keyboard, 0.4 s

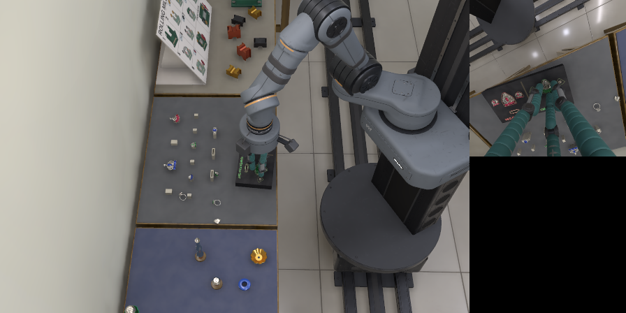R 28 1313 812, 0 100 0, 29 0 -96, 21. Base. Camera 1345, -2 84 54, 100 3 0

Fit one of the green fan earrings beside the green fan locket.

> a3 r9 e1 j1 z10
